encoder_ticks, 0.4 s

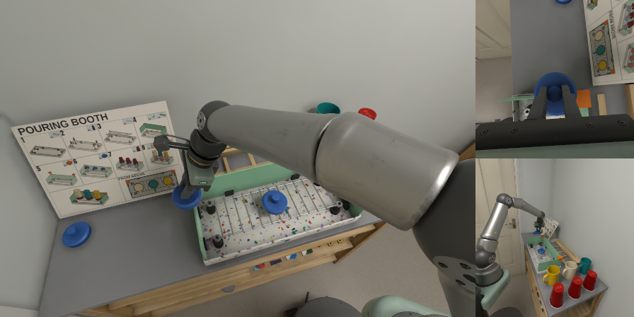R joints 2 30 -24 89 43 55 99, 640 -125 194, 36 26 -90, 59 -81 0, 22. Torso joints 520. Base. Camera 412 101 682, 22 -58 -78, -94 -35 -1
2071,2391,1771,3063,2534,2678,3180,22,520,0,0,2048

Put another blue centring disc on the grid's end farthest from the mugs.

2109,2302,1765,3240,2543,2629,3065,19,520,0,0,2048
